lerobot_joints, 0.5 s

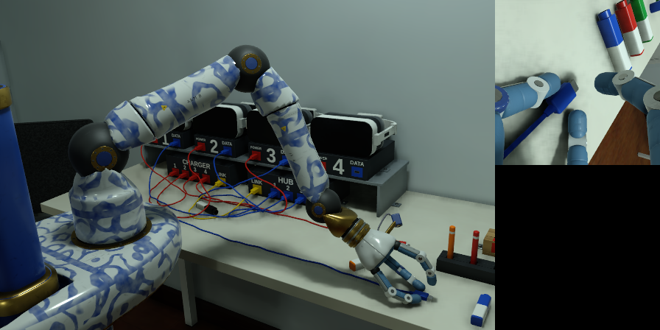R joints 29 63 -23 104 39 -30 66, 378 -528 25, 10 -81 -58, -81 -41 43, 35, tips 0 -25 147, 22 13 147, -22 13 147. Torso joints 571. Base. Camera -521 -792 612, 75 57 -33, 58 -81 -6
{"j1.pos": 29.1, "j2.pos": 63.0, "j3.pos": -23.3, "j4.pos": 103.6, "j5.pos": 39.4, "j6.pos": -29.5, "j7.pos": 66.3, "grip.pos": 24, "thumb_x.pos": 0.0, "thumb_y.pos": -25.3, "thumb_z.pos": 146.9, "index_x.pos": 22.1, "index_y.pos": 12.7, "index_z.pos": 146.6, "middle_x.pos": -21.9, "middle_y.pos": 12.6, "middle_z.pos": 146.5, "t1.pos": 571.3, "forward.pos": 0.0, "left.pos": 0.0, "turn_left.pos": 0.0}

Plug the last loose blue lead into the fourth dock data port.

{"j1.pos": 29.4, "j2.pos": 63.8, "j3.pos": -22.9, "j4.pos": 103.1, "j5.pos": 39.3, "j6.pos": -29.9, "j7.pos": 66.6, "grip.pos": 25, "thumb_x.pos": 0.0, "thumb_y.pos": -25.4, "thumb_z.pos": 146.9, "index_x.pos": 22.2, "index_y.pos": 12.7, "index_z.pos": 146.6, "middle_x.pos": -22.5, "middle_y.pos": 12.8, "middle_z.pos": 146.5, "t1.pos": 571.3, "forward.pos": 0.0, "left.pos": 0.0, "turn_left.pos": 0.0}
